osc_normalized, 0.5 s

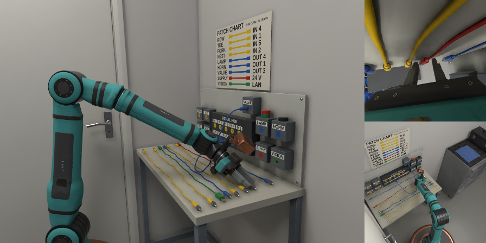R 661 -398 20, 37 -73 -57, 89 45 0, 33. Camera 63 -1054 406, 45 88 -18, 89 -46 -3

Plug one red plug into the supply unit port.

[0.000, -0.003, -0.004, 0.000, 0.000, 0.000, 0.39]
